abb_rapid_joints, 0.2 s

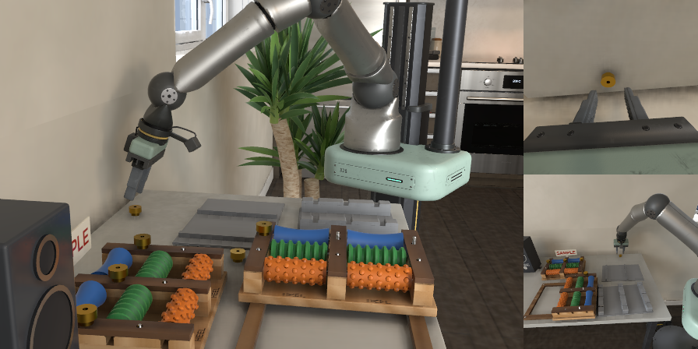R joints -6 51 -38 89 27 34 24, 629 -249 56, 17 -30 -94, 87 50 0, 42. Torso joints 477. Base. Camera 1411 676 409, -77 -58 -26, -61 80 2
MoveAbsJ [-6.3,51.4,-37.5,89.0,26.8,33.7,23.8], vmax, fine, tool0;
g_MoveTo 42.2;
Set_torso [477.4];
Set_base [0.0,0.0,0.0];

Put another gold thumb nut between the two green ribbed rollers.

MoveAbsJ [-5.6,52.6,-36.3,89.6,27.5,31.6,23.3], vmax, fine, tool0;
Set_base [0.0,0.1,0.0];
